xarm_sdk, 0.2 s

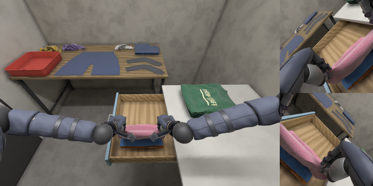R 450 -109 905, 9 2 -100, 96 25 9, 0, tips 16 32 123, 21 47 124, 4 46 125, -12 47 122, -28 49 110. L 448 90 905, 9 -2 -100, -97 23 -9, 2, tips 14 -35 125, 21 -52 126, 3 -52 126, -13 -47 122, -28 -49 110. Base. Head 0 45. Camera 132 0 1495, 71 0 -71, 0 -100 0
right.set_servo_cartesian([450.2, -109.5, 904.6, 174.9, 0.0, 104.4])
right.set_gripper_position(0)
right.move_thumb(16.2, 32.3, 123.4)
right.move_index(21.2, 47.0, 124.5)
right.move_middle(3.7, 46.0, 125.1)
right.move_ring(-12.4, 47.4, 121.9)
right.move_little(-28.1, 49.2, 109.6)
left.set_servo_cartesian([447.8, 90.2, 905.0, -174.7, 0.2, -103.2])
left.set_gripper_position(14)
left.move_thumb(13.9, -35.4, 124.8)
left.move_index(20.6, -51.8, 126.0)
left.move_middle(3.3, -52.0, 125.6)
left.move_ring(-12.6, -46.7, 121.7)
left.move_little(-28.0, -49.4, 109.5)
base.move(0.0, 0.0, 0.0)
head.move(-0.1, 45.0)

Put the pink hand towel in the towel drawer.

right.set_servo_cartesian([434.9, -109.4, 890.0, 175.4, -0.1, 104.5])
right.move_thumb(18.4, 59.0, 112.4)
right.move_index(18.9, 30.7, 115.9)
right.move_middle(4.9, 38.5, 120.6)
right.move_ring(-12.4, 47.9, 121.9)
right.move_little(-27.9, 50.0, 109.5)
left.set_servo_cartesian([432.2, 90.2, 890.2, -175.7, 0.0, -103.1])
left.set_gripper_position(0)
left.move_thumb(19.4, -69.6, 108.6)
left.move_index(19.2, -31.3, 117.1)
left.move_middle(4.8, -43.0, 120.1)
left.move_ring(-12.6, -46.6, 121.7)
left.move_little(-27.9, -49.3, 109.5)
